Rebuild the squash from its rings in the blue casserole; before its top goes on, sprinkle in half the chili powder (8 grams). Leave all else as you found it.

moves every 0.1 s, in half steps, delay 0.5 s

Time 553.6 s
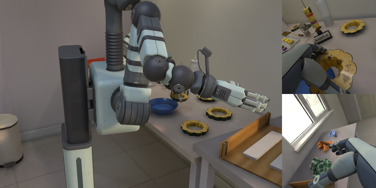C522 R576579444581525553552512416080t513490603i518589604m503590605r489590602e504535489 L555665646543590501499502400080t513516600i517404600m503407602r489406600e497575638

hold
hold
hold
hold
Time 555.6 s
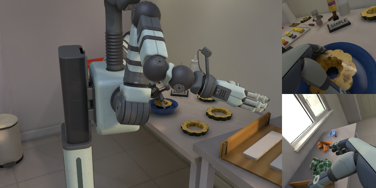C522 R576579444581525553552512416080t513490603i518589604m503590605r489590602e504535489 L534681651547588507505506400080t513517600i518404600m504407602r490406600e488588647

hold
Lt497498500i500505502r500502501
Lt500499500i500502501r500501500
Lt500501500i500499500r500499500
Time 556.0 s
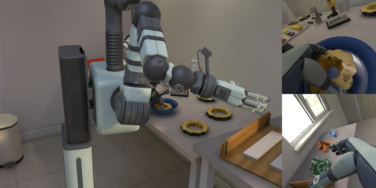C522 R576579444581525553552512416080t513490603i518589604m503590605r489590602e504535489 L534684651547588507505506400080t513517600i518404600m504407602r490406600e489589647

Li500499499m500499499r500499499
Lt500501500i500499499m500498499r500499499
Lt499501499m500498499r500499499
Lt499503498i500497498m500496498r500497498
Lt501506495i500495496m500494496r500493495
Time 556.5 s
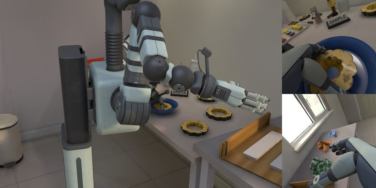C522 R576579444581525553552512416080t513490603i518589604m503590605r489590602e504535489 L534684651547588507505506400080t513517599i518404600m504407602r490406600e489589647

Lt498506495i500496497m500494496r500493496
Lt496504496i500498499m500495498
L498496500t497502497m500497499
L500486500
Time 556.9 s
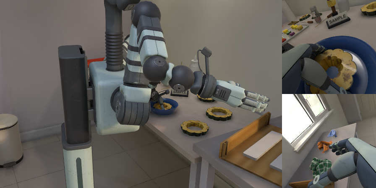C522 R576579444581525553552512416080t513490603i518589604m503590605r489590602e504535489 L534684651547588507505505400080t514520599i518401599m504405601r490404598e489589647

L500474498t500499500i500501500
L498460498t501498502
L498450500t501498503
L498456498t501498502
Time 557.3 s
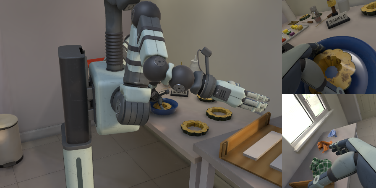C522 R576579444581525553552512416080t513490603i518589604m503590605r489590602e504535489 L534684651547588507505505400080t512525594i518397596m503399598r490397595e489589647

L498466498t501499501
L500480500
hold
hold
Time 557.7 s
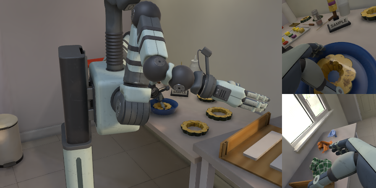C522 R576579444581525553552512416080t513490603i518589604m503590605r489590602e504535489 L534676651547588507505505400080t512524595i518398596m503398597r490397595e485584647

hold
Lt500499501i500502502m500500501r500501500
Lt502496504i501506505m501503503r500519505
Lt500491506i501510507m501508506r500553496
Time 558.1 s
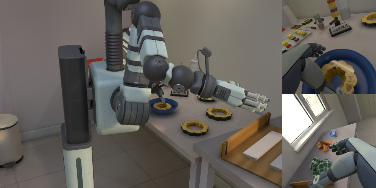C522 R576579444581525553552512416080t513490603i518589604m503590605r489590602e504535489 L534672651547588507505505400080t513523596i518398596m503398597r490397595e483582646

Lt500489506i502511506m502511506r501564473
Lt501491504m501510505r502547458
Lt499495502r502520465
Lr501504483
hold
Lr500500498
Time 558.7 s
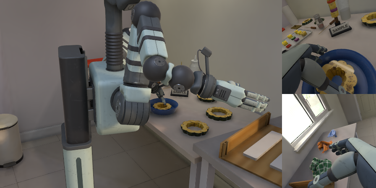C522 R576579444581525553552512416080t513490603i518589604m503590605r489590602e504535489 L534672651547588507505506400080t513516601i519406602m505404603r490447592e483582646

L500498500t500498501i500506502m500502500
L510496503500502500500t500495501i500510501m500505500
L523494512500504500500t500491501i500512501m500509500
L545488525500506498500t500490501i500511500m500510500
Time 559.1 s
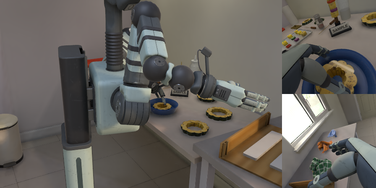C522 R576579444581525553552512416080t513490603i518589604m503590605r489590602e504535489 L534672651547588507505506400080t512511603i520410604m505410605r492467557e483582646

L566482534501508496500t500489500i500510500m500511500e489508504
L580480543503510496500t500489500i500511500m500511500e504504501
L588482548503510496500t500489500i500505500m500511500e519502497
L590486548503512496500t500494500i500505500m500505500e531504495
L590490548503512496500t500495500m500505500e544506491
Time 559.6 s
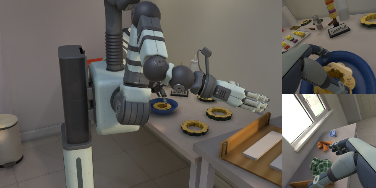C522 R576579444581525553552512416080t513490603i518589604m503590605r489590602e504535489 L538671653547588506502506400072t513504604i520422605m505417605r491466556e481582647

L592496549503512496500t500499500i500501500m500501500e552512488
L592500549501512496500t500495500i499502500m500503500r500500499e557516485
L590506548501512496500t500499500i500501500m500501500
L588512548503512496500t500499500
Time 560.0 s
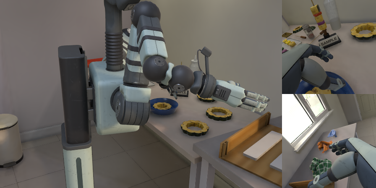C522 R576579444581525553552512416080t513490603i518589604m503590605r489590602e504535489 L557668663550587504495507400048t513492604i520432605m505430605r491466556e484583646

L582514545503510496500t500499500m500501500
L573514538503508496500t500499500
L551510526503506496500r500500501
L530506515500504498500
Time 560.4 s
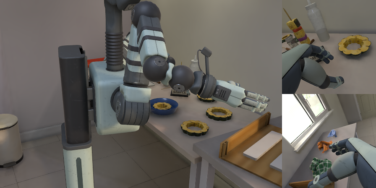C522 R576579444581525553552512416080t513490603i518589604m503590605r489590602e504535489 L578667674552586500486508401042t513488604i520434605m505433605r491466555e497586643

L513500506
hold
hold
hold
